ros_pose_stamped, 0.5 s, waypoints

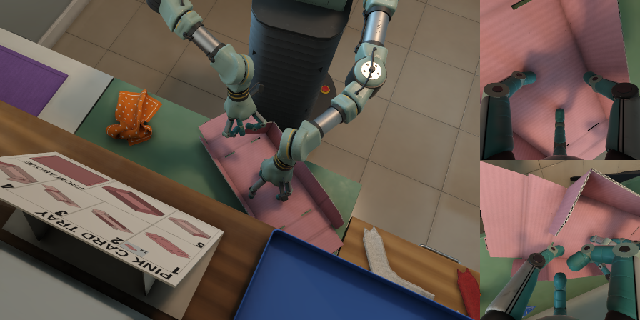R 572 -63 81, 25 18 -95, 78 54 31, 10, tips 0 0 147, 17 10 108, -17 10 108. L 706 48 26, 24 -20 -95, 74 -60 31, 84, tips 0 50 147, 43 -25 146, -43 -25 147. Base. Camera 1122 55 1191, -38 -8 -92, -28 96 3
right_pose: {position: {x: 0.5721, y: -0.0634, z: 0.0810}, orientation: {x: 0.457, y: 0.876, z: 0.140, w: 0.072}}
right_gripper: {position: 0.0100}
right_thumb: {thumb_x: 0.0000, thumb_y: -0.0001, thumb_z: 0.1472}
right_index: {index_x: 0.0170, index_y: 0.0099, index_z: 0.1080}
right_middle: {middle_x: -0.0166, middle_y: 0.0099, middle_z: 0.1084}
left_pose: {position: {x: 0.7061, y: 0.0477, z: 0.0260}, orientation: {x: 0.893, y: 0.423, z: 0.066, w: 0.143}}
left_gripper: {position: 0.0836}
left_thumb: {thumb_x: 0.0000, thumb_y: 0.0495, thumb_z: 0.1469}
left_index: {index_x: 0.0434, index_y: -0.0251, index_z: 0.1463}
left_middle: {middle_x: -0.0429, middle_y: -0.0250, middle_z: 0.1467}
base: {forward: 0.0000, left: 0.0000, turn_left: 0.000}

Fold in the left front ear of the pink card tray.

right_pose: {position: {x: 0.5970, y: -0.1171, z: 0.0901}, orientation: {x: 0.533, y: 0.832, z: 0.139, w: 0.071}}
right_thumb: {thumb_x: 0.0000, thumb_y: 0.0000, thumb_z: 0.1472}
right_index: {index_x: 0.0170, index_y: 0.0100, index_z: 0.1080}
right_middle: {middle_x: -0.0164, middle_y: 0.0098, middle_z: 0.1085}
left_pose: {position: {x: 0.7052, y: 0.0489, z: 0.0082}, orientation: {x: 0.890, y: 0.427, z: 0.063, w: 0.146}}
left_gripper: {position: 0.0999}
left_thumb: {thumb_x: 0.0000, thumb_y: 0.0503, thumb_z: 0.1469}
left_index: {index_x: 0.0527, index_y: -0.0338, index_z: 0.1468}
left_middle: {middle_x: -0.0521, middle_y: -0.0331, middle_z: 0.1472}
base: {forward: 0.0006, left: 0.0000, turn_left: 0.000}
